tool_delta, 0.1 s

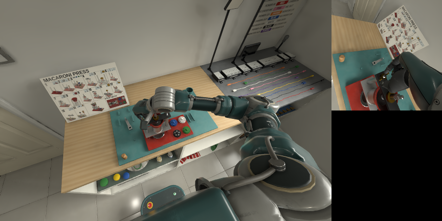R -103 523 305, 0 100 1, -88 -1 48, 6, tips 15 32 124, 15 62 125, 6 43 74, -10 40 66, -22 39 59. Base. Camera 762, 0 83 56, 100 0 0

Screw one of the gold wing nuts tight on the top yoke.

R501501498501500483494t514505498i498501499m500500500r500500500l500500500 B500500500
